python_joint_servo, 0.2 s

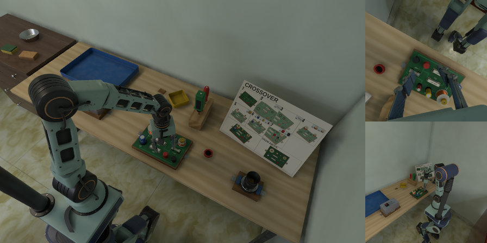R joints 2 10 -23 124 4 48 110, 367 -151 115, 0 -1 -100, -67 74 0, 69. Torso joints 282. Base. Camera -67 -461 1010, 54 27 -80, 46 -89 1
arm.servo_j([0.035, 0.167, -0.409, 2.161, 0.078, 0.830, 1.915])
arm.gripper.move(0.069)
torso.move(0.282)
base.move(0.000, 0.000, 0.000)

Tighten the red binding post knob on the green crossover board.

arm.servo_j([0.039, 0.115, -0.399, 2.123, 0.045, 0.914, 1.804])
arm.gripper.move(0.090)
